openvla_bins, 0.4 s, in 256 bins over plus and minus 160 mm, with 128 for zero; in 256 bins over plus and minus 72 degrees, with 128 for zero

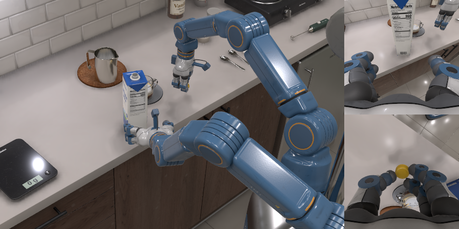R 41 -116 2044, -4 76 65, -39 59 -71, 16, tips 0 -21 115, 16 21 118, -15 15 115. L -75 43 1756, -31 -29 91, 95 -18 27, 100, tips 0 62 116, 15 -61 117, -15 -60 118. Camera 2240, 4 -76 -65

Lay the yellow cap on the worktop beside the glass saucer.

127 154 153 128 131 130 0 128 129 128 128 126 127 128 127 128 142 137 87 128 128 128 222 128 128 128 128 128 128 128 128 128
